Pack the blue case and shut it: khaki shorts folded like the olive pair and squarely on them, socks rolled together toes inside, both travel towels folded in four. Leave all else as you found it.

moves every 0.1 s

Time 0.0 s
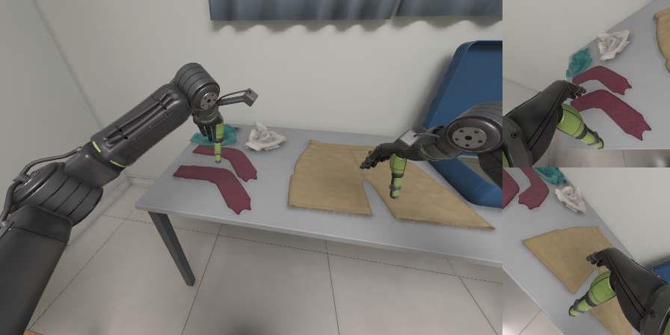C537 R583582348501600499489501599096t515488623i521606624m504606625r487607622l472604602e624570271 L472571371501600501512500401096t515512623i521394624m504394625r487393622l472396602e418555306 E494537

R499499499 L499499499
E490499
E465498
E432496
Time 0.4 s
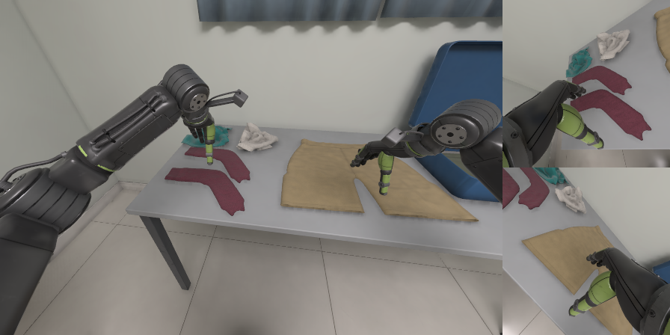C537 R574582355501600499481501598096t515488623i521606624m504606625r487607622l472604602e621570280 L462571369500600500520500402096t515512623i521394624m504394625r487393622l472396602e412555300 E489537

E402494
E386493
E389493
E411495
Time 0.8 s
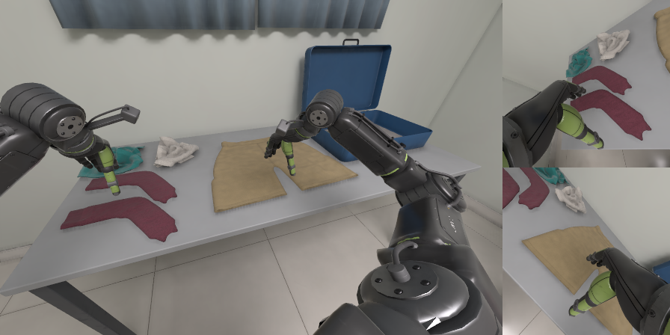C535 R511582376501600500439501579096t515488623i521606624m504606625r487607622l472604602e587571330 L405571339500600501561500421096t515512623i521394624m504394625r487393622l472396602e391556255 E463535

E446497
hold
hold
hold
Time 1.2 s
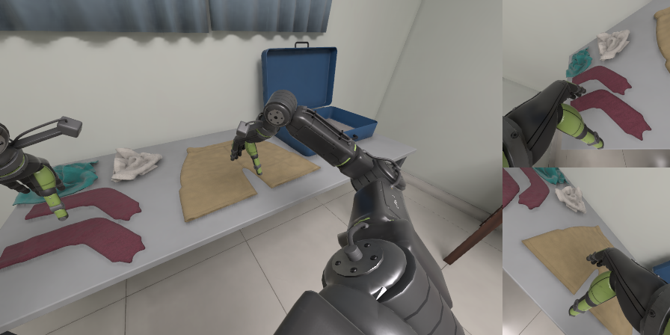C535 R492583376501600500429501571096t515488623i521606624m504606625r487607622l472604602e573571341 L392571325500600501571500430096t515512623i521394624m504394625r487393622l472396602e389556241 E455535

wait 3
E497500
E479500
E449500
E416500
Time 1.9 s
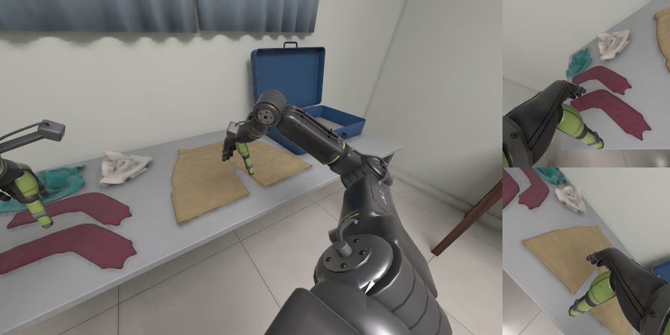C535 R481583375501600500424501565096t515488623i521606624m504606625r487607622l472604602e564571346 L385571317500600501576500435096t515512623i521394624m504394625r487393622l472396602e389556232 E451535

E391500
E382500
E391500
E418500
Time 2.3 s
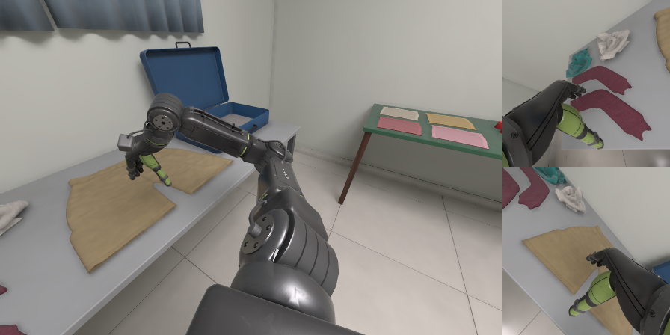C535 R418583352501600500403501523096t515488623i521606624m504606625r487607622l472604602e505571364 L359571256500600501597500477096t515512623i521394624m504394625r487393622l472396602e401556183 E424535

hold
R501498499
hold
hold
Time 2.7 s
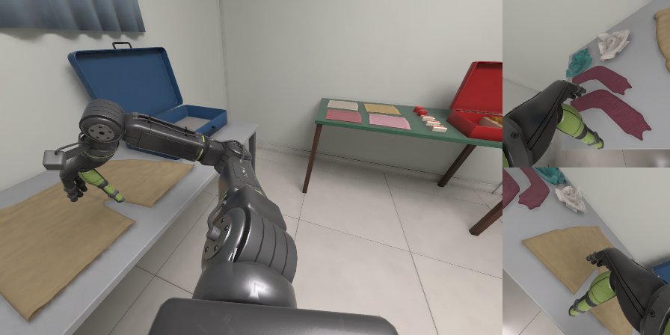C535 R399582338501600500400501507096t515488623i521606624m504606625r487607622l472604602e483571364 L356571234500600501600500493096t515512623i521394624m504394625r487393622l472396602e410556168 E414535

hold
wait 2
R501498499 L501498499
R501494499e500496500 L501494499e500495501
R501488499e500489500 L501488499e500489501
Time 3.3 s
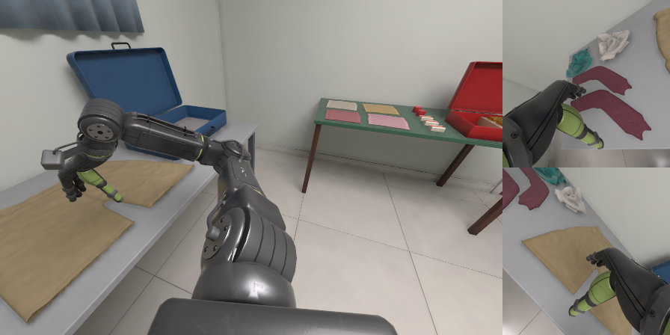C535 R399582338501600500400501507096t515488623i521606624m504606625r487607622l472604602e483572364 L356571233500600501600500494096t515512623i521394624m504394625r487393622l472396602e410556168 E414535

R501482499e500483500 L501482499e500483501
R501478499e499481500 L501478499e500480501
R500476499e497482499 L501476499e500479502
R500475499e497481499 L501475499e500478502
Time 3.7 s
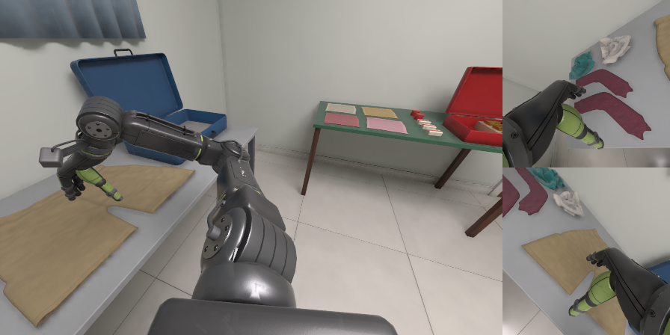C535 R399581338501600501400501507096t515488623i521606624m504606625r487607622l472604602e482572364 L357570233500600501600500494096t515512623i521394624m504394625r487393622l472396602e410556168 E414535

R501474499e499478500 L501475499e500477501
R501478498e500479500 L501479498e500480500
R501480498e501480500 L501480498e500481500
R501477499e500478500 L501477499e500478501
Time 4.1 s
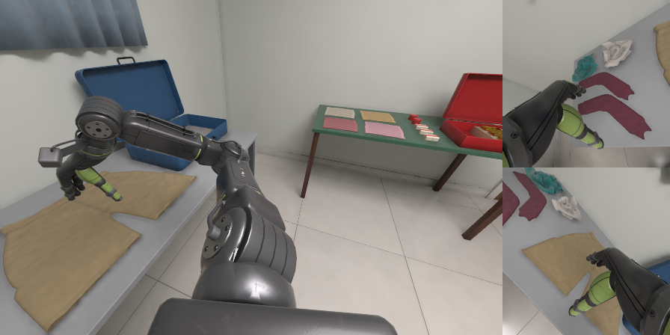C535 R399581338501600501400501507096t515488623i521606624m504606625r487607622l472604602e482572364 L357570233500600501600500494096t515512623i521394624m504394625r487393622l472396602e410556168 E414535

R501477499e500479500 L501478499e500478501
R501478499e500480500 L501479499e500479501
R501479499e500480500 L501479499e500480501
R501479499e500480500 L501479499e500480501
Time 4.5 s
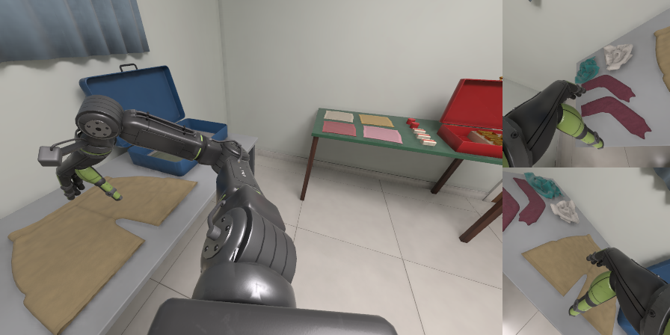C535 R399581338501600500400501507096t515488623i521606624m504606625r487607622l472604602e482572364 L357570233500600501600500494096t515512623i521394624m504394625r487393622l472396602e410556168 E414535

R501479499e501480500 L501479499e500481501
R501477499e500479500 L501478498e500479501
R501477498e499479500 L502477498e500479501
R501480498e500481500 L502480499e500481501
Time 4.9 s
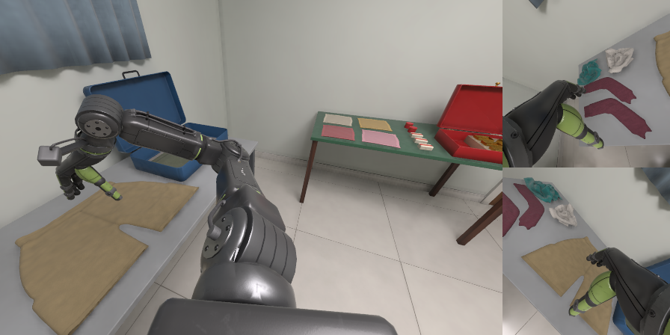C535 R399580338501600500400501507096t515488623i521606624m504606625r487607622l472604602e482572364 L357569233500600501600500494096t515512623i521394624m504394625r487393622l472396602e410556168 E414535

R502483499e502482500 L501483499e500483500
R501486499e504482500 L501487499e500485500
R501492499e502489500 L501492499e501491500
L501497499
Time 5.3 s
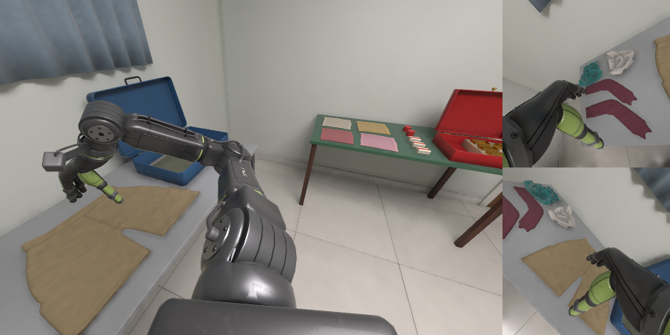C535 R399583338501600501400501507096t515488623i521606624m504606625r487607622l472604602e484571364 L357572233500600501600500494096t515512623i521394624m504394625r487393622l472396602e411556167 E414535

hold
hold
hold
hold
B500498499
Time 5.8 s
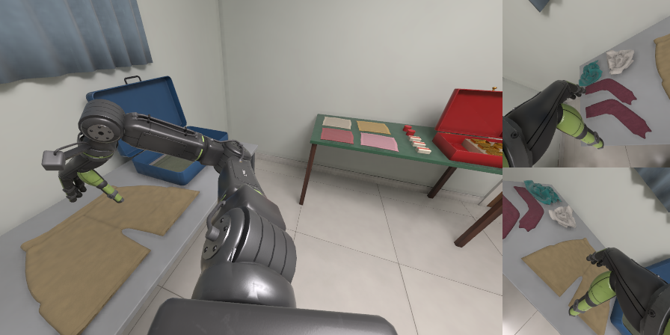C535 R400583338501600501400501507096t515488623i521606624m504606625r487607622l472604602e484571364 L357571233500600501600500494096t515512623i521394624m504394625r487393622l472396602e410556167 E414535

B501494498
B501488496
B502482495
B503476493
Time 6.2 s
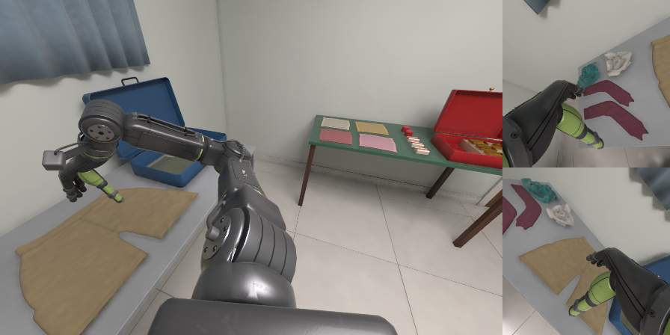C535 R399582338501600501400501507096t515488623i521606624m504606625r487607622l472604602e484571365 L357572234500600501600500494096t515512623i521394624m504394625r487393622l472396602e410556169 E414535

B503471491
L501499501 B503466489
B504461487
B505456486
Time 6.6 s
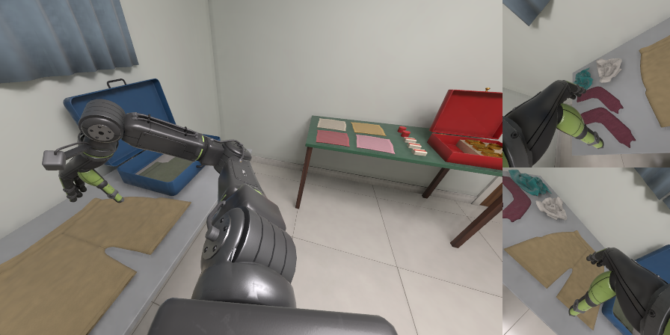C535 R399582338501600501400501507096t515488623i521606624m504606625r487607622l472604602e484571365 L357571234500600501600500494096t515512623i521394624m504394625r487393622l472396602e410556168 E414535

B505452485
B504449484
B505446482
B505444481
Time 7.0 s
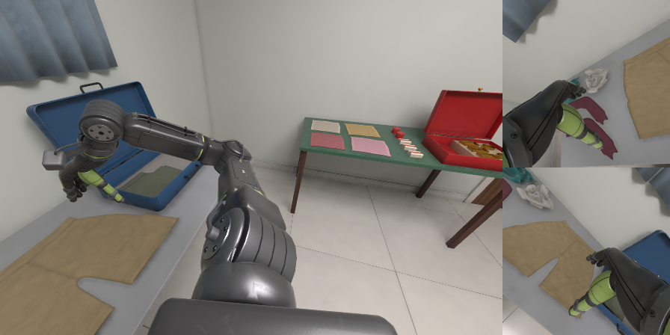C535 R400583338501600501400501507096t515488623i521606624m504606625r487607622l472604602e485571367 L357572233500600501600500494096t515512623i521394624m504394625r487393622l472396602e410556171 E414535

B505441481
B505440481
B506439481
B506438480
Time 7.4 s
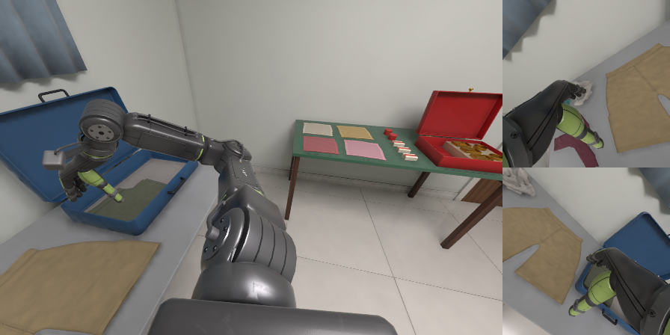C535 R400582338501600501400501507096t515488623i521606624m504606625r487607622l472604602e485571368 L357571233500600501600500494096t515512623i521394624m504394625r487393622l472396602e410556172 E414535

B506439481
B506440481
B506441481
B505444481
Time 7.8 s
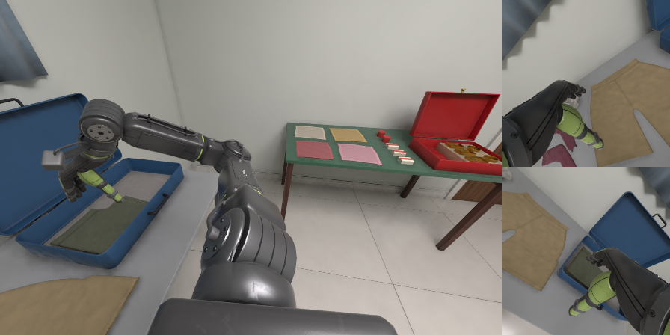C535 R400582338501600500400501507096t515488623i521606624m504606625r487607622l472604602e484571364 L357571233500600500600500494096t515512623i521394624m504394625r487393622l472396602e411556167 E414535

B505446483
B505450484
B505453485
B504457486
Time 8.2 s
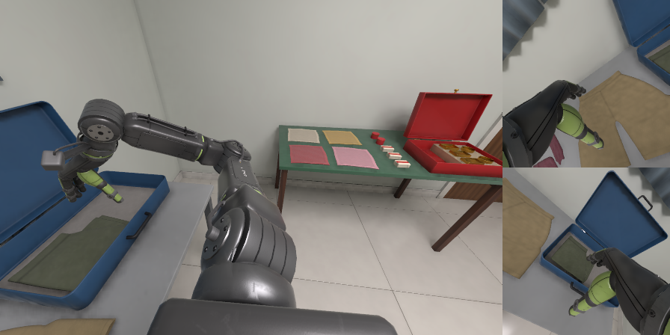C535 R400582337501600500400501507096t515488623i521606624m504606625r487607622l472604602e484571363 L357571233500600500600500494096t515512623i521394624m504394625r487393622l472396602e411556166 E414535

B504461488
B503467489
B502472491
B502478493
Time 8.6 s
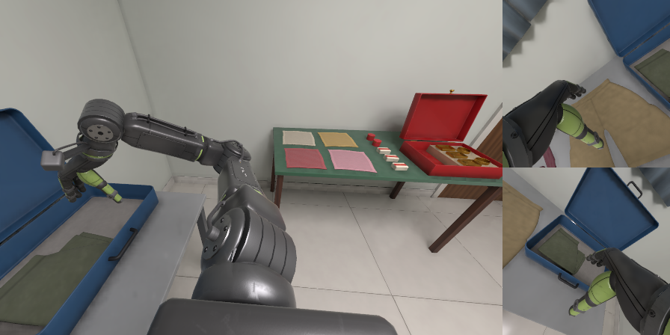C535 R400583337501600500400501507096t515488623i521606624m504606625r487607622l472604602e484571363 L357571233500600500600500494096t515512623i521394624m504394625r487393622l472396602e411556166 E414535

B502484495
B501489496
hold
hold
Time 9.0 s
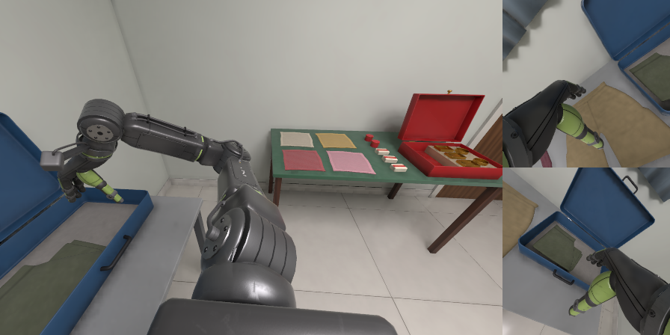C535 R400583337501600500400501507096t515488623i521606624m504606625r487607622l472604602e483571363 L357571232500600500600500494096t515512623i521394624m504394625r487393622l472396602e411556166 E414535

hold
hold
hold
hold
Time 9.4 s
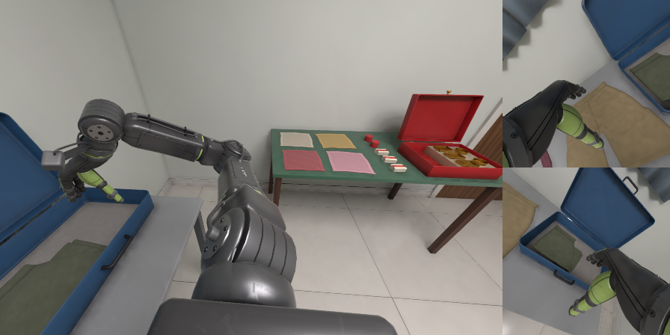C535 R399582338501600501400501507096t515488623i521606624m504606625r487607622l472604602e484571364 L357571233500600501600500494096t515512623i521394624m504394625r487393622l472396602e410556168 E414535

R501499500 E504501
L501499498 E522504
E551510
E585516
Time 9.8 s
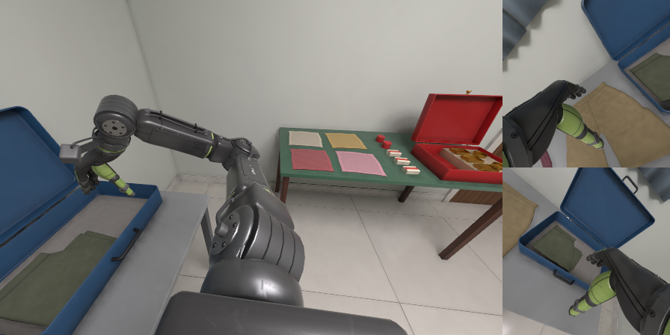C536 R408582345501600500401501515096t515488623i521606624m504606625r487607622l472604602e494571364 L357571244500600501599500486096t515512623i521394624m504394625r487393622l472396602e406556174 E419536

E615522
E636526
E646528
E645528
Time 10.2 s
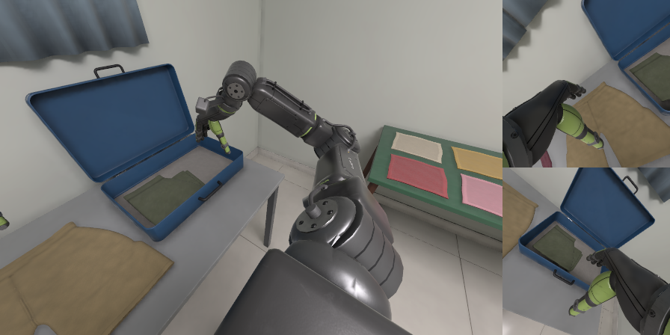C542 R479580376501600500423501564096t515488623i521606624m504606625r487607622l472604602e562569348 L383569315500600501578500437096t515512623i521394624m504394625r487393622l472396602e389554231 E450542

E632525
E608521
E575514
hold
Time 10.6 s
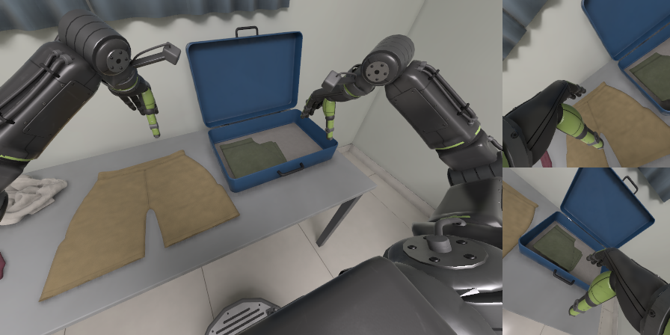C547 R550579368501600500463501593096t515488623i521606624m504606625r487607622l472604602e610567304 L437568361500600501538500407096t515512623i521394624m504394625r487393622l472396602e401552284 E478547

hold
hold
hold
hold
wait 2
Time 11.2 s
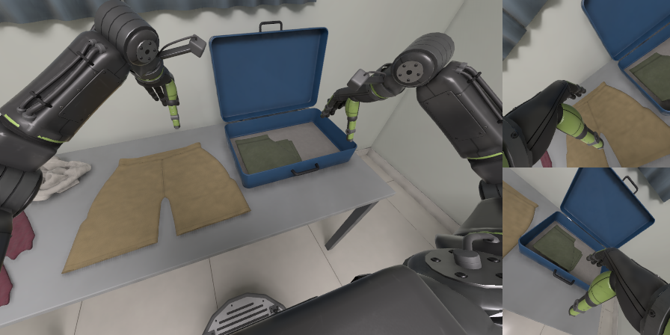C548 R558579365501600499469501595096t515488623i521606624m504606625r487607622l472604602e614567297 L445568365500600501532500405096t515512623i521394624m504394625r487393622l472396602e404552290 E482548

R499500498 L499500498
R499504498e499506501 L499504498e501506501
R499511498e499514501 L499511498e501512501
R499518498e500519500 L500518498e501518501
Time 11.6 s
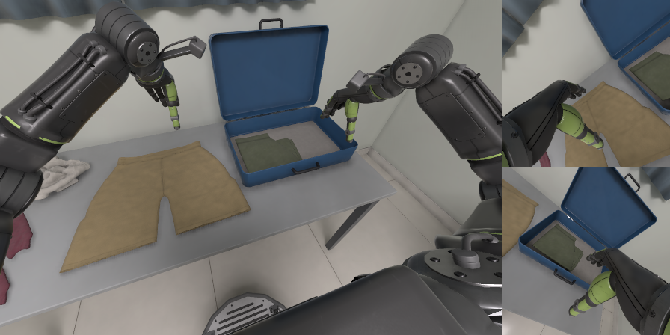C548 R558579365501600500469501595096t515488623i521606624m504606625r487607622l472604602e614567296 L445568365500600501532500405096t515512623i521394624m504394625r487393622l472396602e404553290 E482548

R500522499e501521499 L500523499e501522500
R500525499e501522498 L499526499e501525500
R499522499e500521499 L499522499e501523500
R499515498e499517501 L499515499e501516501
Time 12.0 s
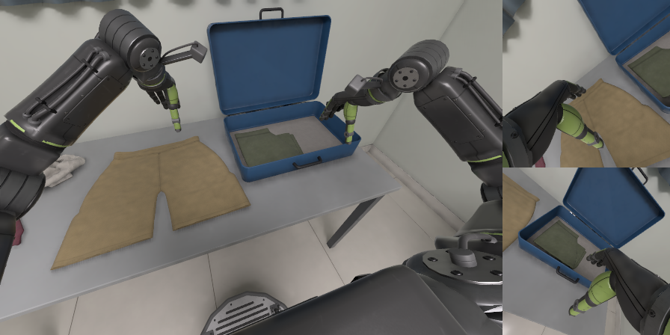C548 R558581365501600500469501595096t515488623i521606624m504606625r487607622l472604602e614568296 L445570365500600500532500405096t515512623i521394624m504394625r487393622l472396602e404554290 E482548

R499515498e500518501 L499515498e501516501
R500518498e499521501 L499518498e501520501
R500517499e499520501 L500518498e501519501
R499516499e499518501 L500516499e501517501
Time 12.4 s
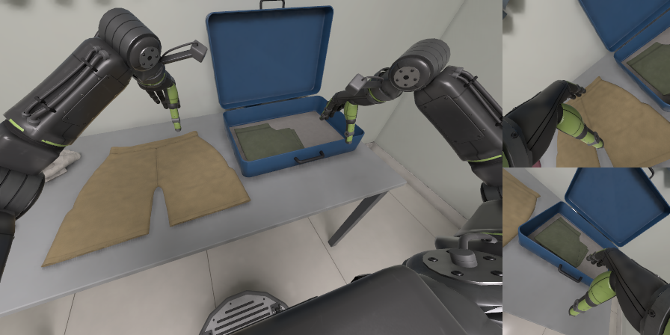C548 R558581365501600500469501595096t515488623i521606624m504606625r487607622l472604602e614568296 L445570365500600501532500405096t515512623i521394624m504394625r487393622l472396602e404554290 E482548

R499515499e500518501 L499515499e501516501
R499518498e500520501 L499518499e501519501
R500521498e500523500 L499521498e501523501
R500521499e499524501 L499521498e501523501
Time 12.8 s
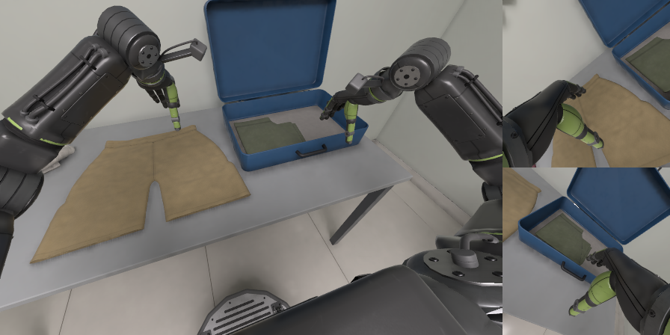C548 R558580365501600499469501595096t515488623i521606624m504606625r487607622l472604602e614566296 L445569365500600501532500405096t515512623i521394624m504394625r487393622l472396602e404552290 E482548

R499516499e498522503 L500517499e502519501
R499510499e497519504 L500511499e502514501
R499504499e498511503 L499505499
hold
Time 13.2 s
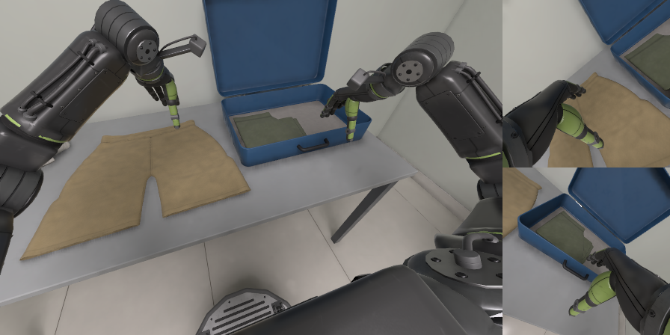C548 R558578365501600500469501595096t515488623i521606624m504606625r487607622l472604602e613567297 L445567365500600501532500405096t515512623i521394624m504394625r487393622l472396602e404552291 E482548

hold
hold
hold
E501501
E516509
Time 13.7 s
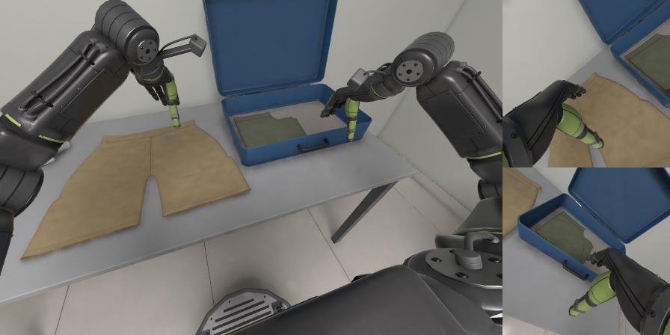C548 R558578365501600500469501595096t515488623i521606624m504606625r487607622l472604602e614567297 L445568365500600501531500405096t515512623i521394624m504394625r487393622l472396602e405552291 E482548

E544522
E575537
E593546
E591546
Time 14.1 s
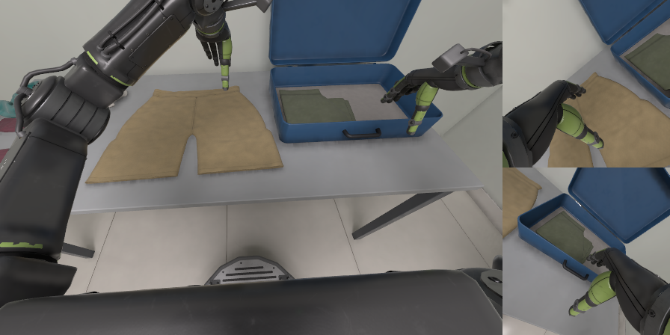C557 R594576342501600499499501600096t515488623i521606624m504606625r487607622l472604602e627565261 L487565377501600500502500400096t515512623i521394624m504394625r487393622l472396602e426550318 E500557

E567534
hold
R499499499
hold
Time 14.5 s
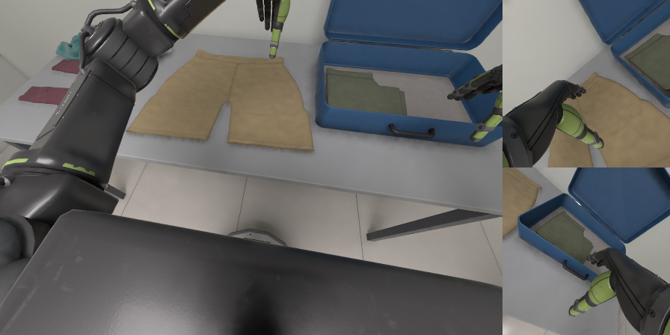C562 R611575325500600499517501599096t515488623i521606624m504606625r487607622l472604602e629564239 L511564378501600500484500401096t515512623i521394624m504394625r487393622l472396602e441549330 E510562

hold
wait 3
B500502499
B501508497
B501515493
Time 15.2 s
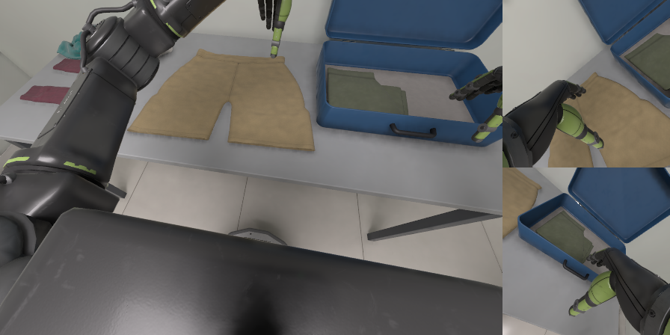C562 R612575325500600499517501599096t515488623i521606624m504606625r487607622l472604602e628564239 L512564378500600500484500401096t515512623i521394624m504394625r487393622l472396602e440549331 E510562

B502523489
L496499499 B503531486
B504538483
B505544480
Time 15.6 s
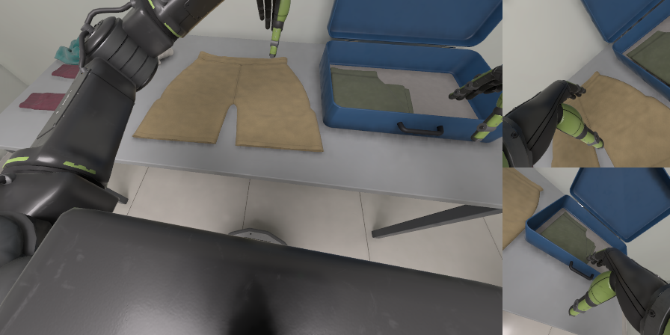C562 R611575325500600499517501599096t515488623i521606624m504606625r487607622l472604602e629564239 L511564378501600500484500401096t515512623i521394624m504394625r487393622l472396602e440549331 E510562

B506549477
B506554474
B506559472
B507564470
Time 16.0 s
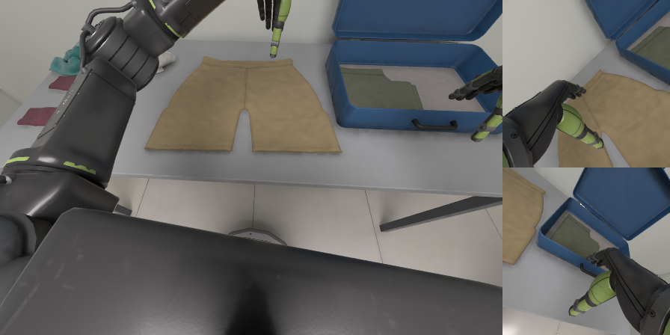C562 R611575325500600499517501599096t515488623i521606624m504606625r487607622l472604602e626564238 L511564378501600500484500401096t515512623i521394624m504394625r487393622l472396602e438549332 E510562

B508567469
B508570468
B508571467
B509572466
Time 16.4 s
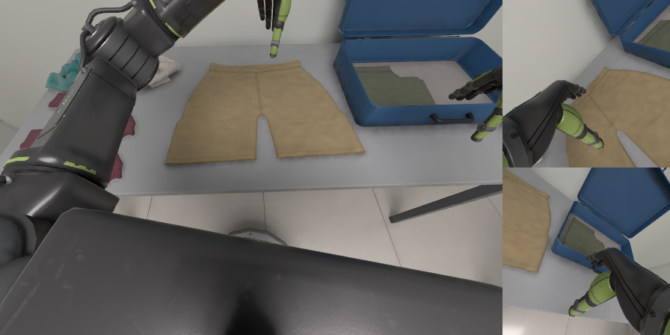C562 R612575325500600499517501599096t515488623i521606624m504606625r487607622l472604602e629564239 L512564378501600500484500401096t515512623i521394624m504394625r487393622l472396602e441549331 E510562

B509571467
B508570468
B508568468
B508566469
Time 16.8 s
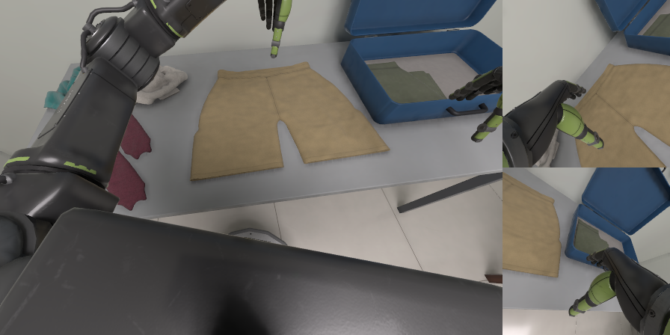C562 R612575325500600499517501599096t515488623i521606624m504606625r487607622l472604602e626564238 L512564378501600500484500401096t515512623i521394624m504394625r487393622l472396602e439549332 E510562

B507562471
B507558473
B506553475
B505549477
